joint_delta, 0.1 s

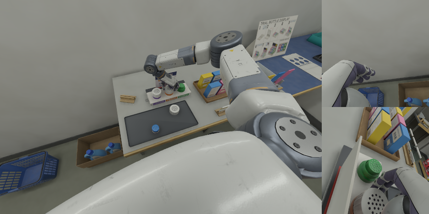R joints 88 36 -112 85 -99 103 -14, 533 -301 69, 0 0 -100, -43 -90 0, 53, tips 16 12 124, 24 79 125, 7 80 125, -10 40 59, -21 40 53. L joints 129 68 -85 123 -91 107 -109, 420 305 451, 0 0 -100, -93 -36 0, 96, tips 15 12 123, 21 -106 124, 4 -106 125, -13 -107 122, -28 -104 102. Torso joints 756. Base. Head -26 57. Camera 113 -31 604, 49 -24 -84, -44 -90 0

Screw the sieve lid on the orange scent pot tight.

R488476514384641523662485t500518498i499491499m500490498r500501498l500501498 L501501501499501500499500 B500500500
